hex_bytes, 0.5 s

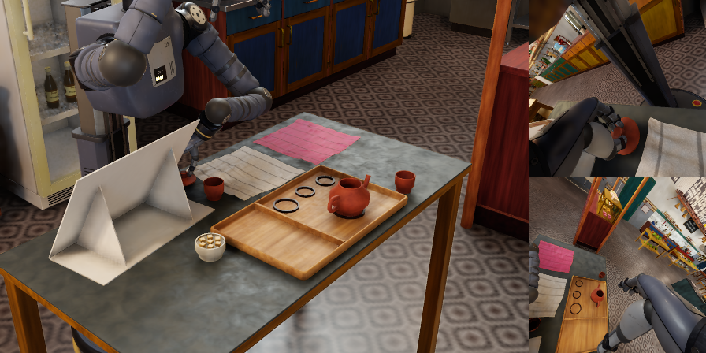R -60 359 1483, 4 100 2, 93 -5 37, 96, tips 15 -12 123, 21 106 124, 4 106 125, -13 107 122, -28 104 102. L -232 877 1705, 0 100 -3, 100 0 3, 14, tips 15 -34 123, 21 -62 125, 4 -63 125, -13 -59 122, -28 -62 109. Base. Camera 1710, 0 46 89, 100 0 0

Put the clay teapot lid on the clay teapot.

8008008008008008000008008008008008008008008008008008008008008008007ED7F6660800800800FFB80180E8178058108077FF81F7F88008278017FE82E800800800800
